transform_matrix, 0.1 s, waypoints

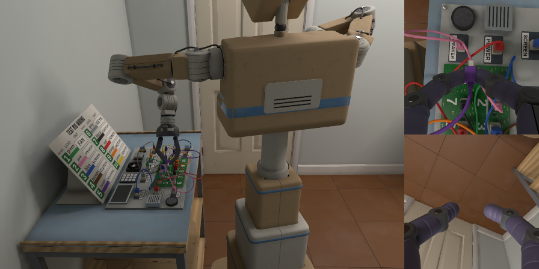R 323 -254 231, 17 4 -98, -26 97 0, 26, tips 0 -21 146, 0 21 147. L 77 413 126, -48 10 -87, 14 99 3, 5, tips 0 10 145, 0 -11 145. Base. Camera -1008 427 772, 89 -13 -45, -16 -99 -5
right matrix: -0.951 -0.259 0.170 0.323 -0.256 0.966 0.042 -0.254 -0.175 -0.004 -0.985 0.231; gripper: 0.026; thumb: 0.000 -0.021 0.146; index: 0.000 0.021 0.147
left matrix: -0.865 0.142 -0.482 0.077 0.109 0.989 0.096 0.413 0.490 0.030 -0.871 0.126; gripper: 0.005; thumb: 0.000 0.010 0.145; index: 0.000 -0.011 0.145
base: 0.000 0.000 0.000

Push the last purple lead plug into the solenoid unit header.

right matrix: -0.949 -0.260 0.177 0.321 -0.255 0.966 0.050 -0.254 -0.184 0.002 -0.983 0.231; gripper: 0.027; thumb: 0.000 -0.022 0.146; index: 0.000 0.022 0.147
left matrix: -0.865 0.141 -0.481 0.075 0.109 0.990 0.095 0.413 0.489 0.030 -0.872 0.126; gripper: 0.000; thumb: 0.000 -0.019 0.126; index: 0.000 0.030 0.116
base: 0.018 -0.003 -0.003
